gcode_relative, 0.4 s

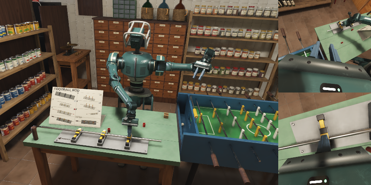R 642 25 73, 33 -1 -94, -4 -100 0, 0. L 424 468 458, 56 -40 -73, -58 -81 0, 32. Base. Camera 1702 161 927, -90 -7 -44, -10 99 4

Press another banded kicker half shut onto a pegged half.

T1 G91 G1 X1.6 Y0.7 Z13.0 A0.0 B-0.5 C0.0 S0.0
